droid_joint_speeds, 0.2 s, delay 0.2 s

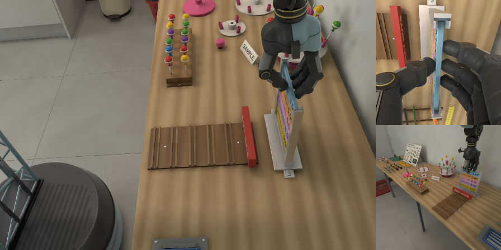R joints -8 62 -11 67 14 46 -11, 937 39 202, 11 1 -99, 99 9 11, 6, tips 0 -16 175, 30 13 178, 0 13 178, -30 13 178. Torso joints 689. Camera 822 -573 762, -14 64 -75, 99 10 -10

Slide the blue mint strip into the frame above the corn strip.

[-0.03, -0.36, 0.02, 0.65, -0.01, -0.28, -0.07, 0.83, 0.000, -0.010, 0.005, 0.000, 0.007, 0.000, 0.000, 0.007, 0.000, 0.000, 0.007, 0.000, 0.000]
